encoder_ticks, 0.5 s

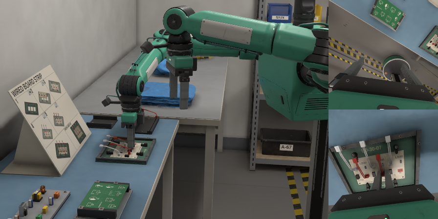R joints 91 16 -105 79 94 -75 81, 649 -31 24, 0 1 -100, -32 -95 0, 10. L joints 124 58 -110 94 -72 98 -146, 582 388 290, 0 0 -100, 0 -100 0, 110. Torso joints 563. Base. Camera 907 1763 653, -20 -94 -27, -98 20 1
3086,2230,850,2944,3120,1192,2968,10,3460,2704,791,3118,1231,3158,392,110,563,0,0,2048

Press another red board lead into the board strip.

3083,2227,851,2937,3119,1192,2964,0,3460,2703,791,3118,1231,3158,392,110,563,0,0,2048
